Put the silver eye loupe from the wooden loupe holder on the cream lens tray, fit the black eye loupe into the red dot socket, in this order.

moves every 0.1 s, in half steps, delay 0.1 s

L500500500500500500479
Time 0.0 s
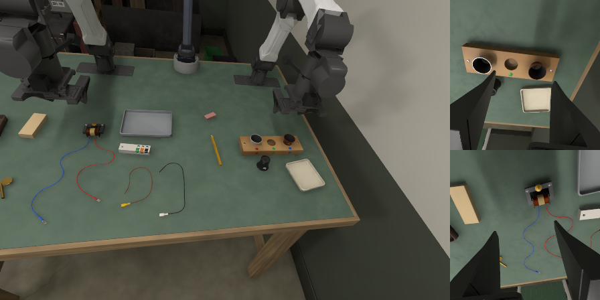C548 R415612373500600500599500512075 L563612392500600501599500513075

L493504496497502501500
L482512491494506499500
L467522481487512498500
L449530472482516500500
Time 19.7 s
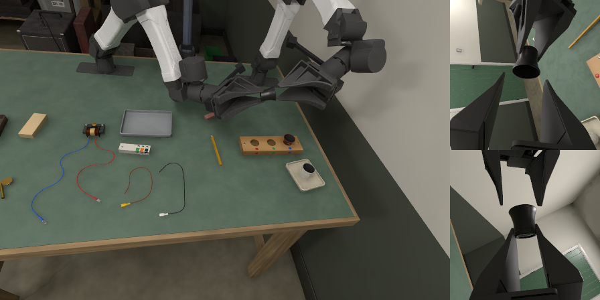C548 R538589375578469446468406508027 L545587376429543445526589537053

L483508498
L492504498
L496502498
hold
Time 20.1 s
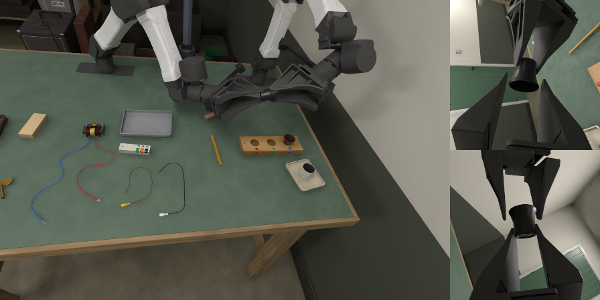C548 R538589375578469446468406508027 L541588375429543445526589537046

hold
L500500500499500497488
hold
hold
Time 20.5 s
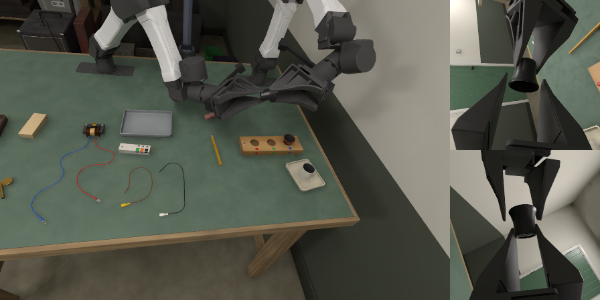C548 R538589375578469446468406508027 L541588375429543445526589536037

L499500502500500500500
hold
L497502501500500500495
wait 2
L499500502
hold
R499498502501500498523
hold
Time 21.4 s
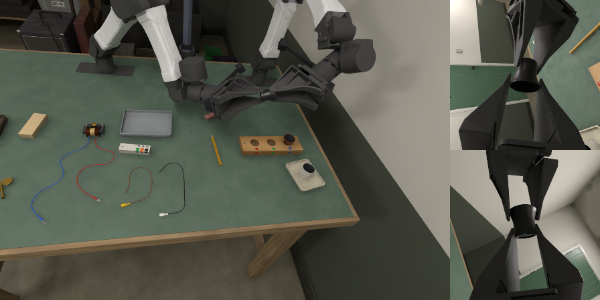C548 R538589375578469446468406508027 L541588375429543444526589536037

R498498499
hold
R496498500
R484502496
R470512494499502502500
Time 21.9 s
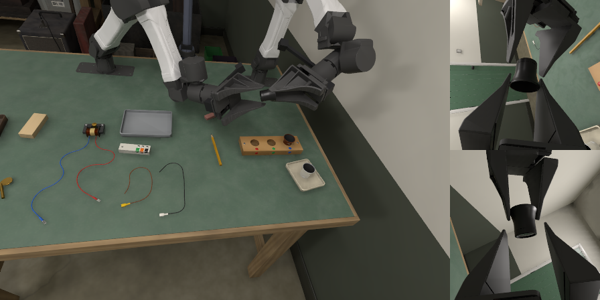C548 R538589375578469446468406508050 L541588375429543444526589536037

R462520486496504512500
R461526479493506523500
R476530472487508536500
R488536470484510550500 L499502502501502498500
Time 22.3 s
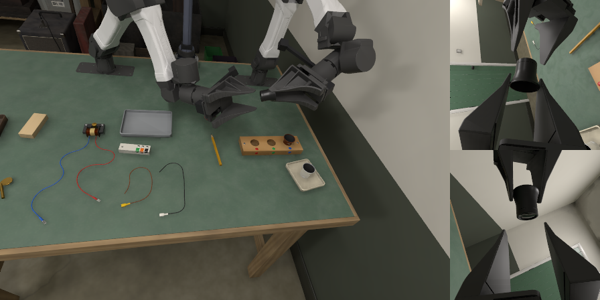C548 R532593372579473445475404511050 L541588375429543444526589536037

R497538470481512560500 L496512500498502490500
R498536472479510565500 L494526499497504479500
R493534479478506567500 L489544499495508466500
R483532485479502570500 L489558499492512454500
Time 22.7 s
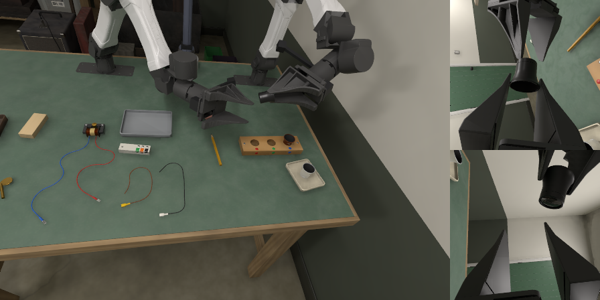C548 R531600367581495441511403523050 L540591375431547445532588535037

R470528492479498570500 L491566500492514445500
R459524497480494568500 L495570502492516440500
R447520507481490569500 L499568506493520438500
R437516514481486569500 L505562509494522437500
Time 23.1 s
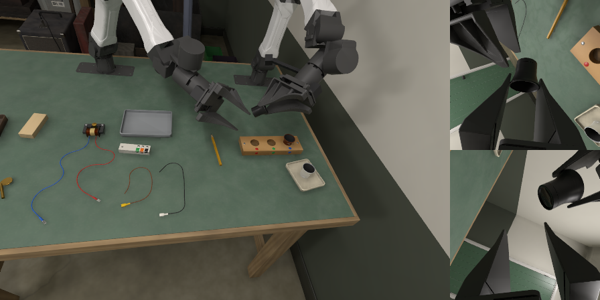C548 R526605365577523440551422536050 L538602375445565447562574527037

R429510521484482568500 L509552509494524437500
R420504525485478566500 L513546509494526439500
R411498532487472567500 L517540511494528439500
R405494538489470564500 L521534512496528440500
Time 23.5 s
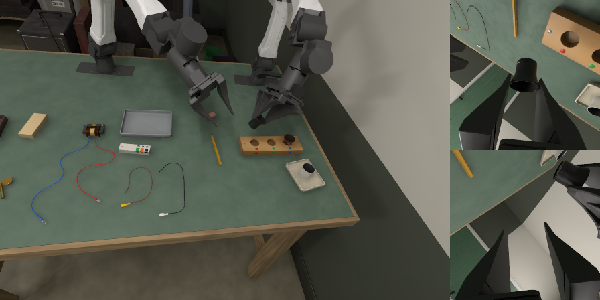C548 R513608368567549444574455550050 L540613377468581451589543512037

R404488541490470560500 L521534512498524445500
R408484541493470555500 L518536509499520457500
R422482535496474545500 L513542506500516469500
R442484527497480532500 L507544504501510480500
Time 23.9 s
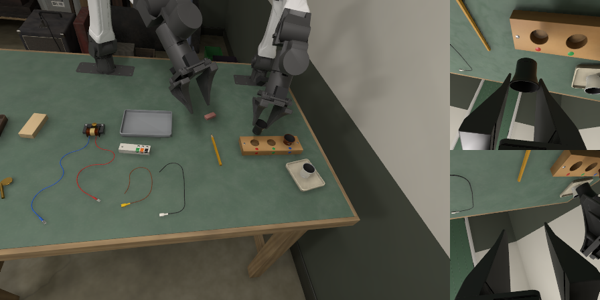C548 R496606375554570453574489567050 L543619379489588453599510496037

R465490516500488518500 L504540502
L502532501499502497500
L500522500
L498514499
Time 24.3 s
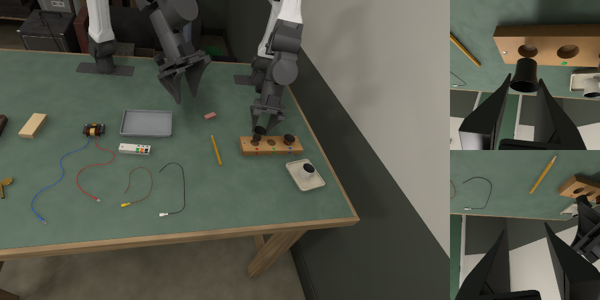C548 R488604379547577457568499574050 L544627379495588454600502492037

L501506498
hold
hold
L498504499
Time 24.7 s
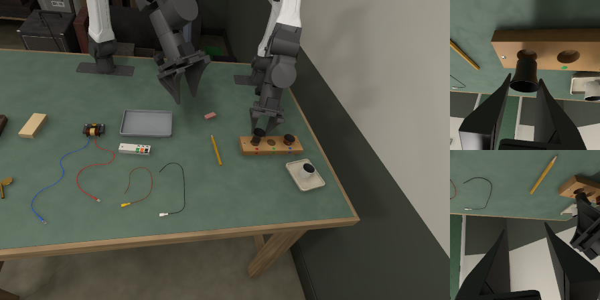C548 R488604379547577457568499573050 L544628379495588453600502492037

L498506499
L498510499
L499510497
L499512497
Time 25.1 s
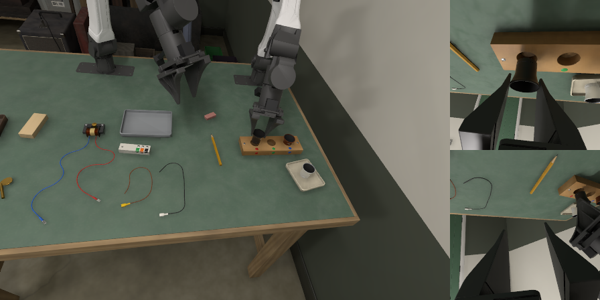C548 R488604379547577457568499573050 L544630379495588454600502492037

L498510499
L500512500
L500514500
L499514497
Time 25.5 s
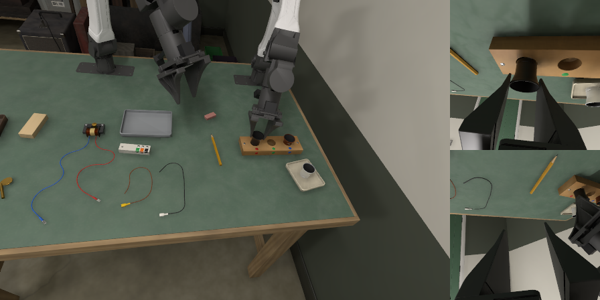C548 R488604379547577457568499573050 L544632379494588454600502492037

L501512498
L501512498
L498514499
L501514498
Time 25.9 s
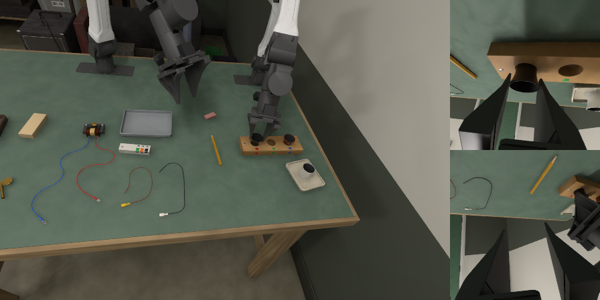C548 R488604379547577457568499573050 L544634379494588454600502492037

hold
L498504499
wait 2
L501504498500500500513
hold
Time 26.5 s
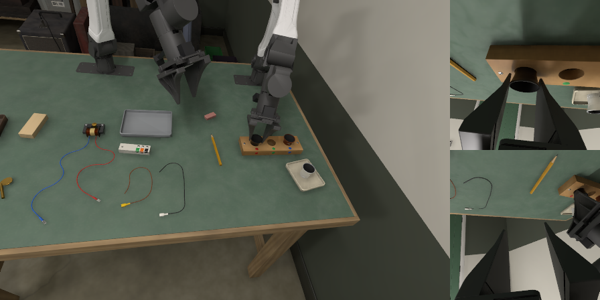C548 R488604379547577457568499573050 L544635379494588454600502491037

hold
hold
L501496498
L499484497
L498468499
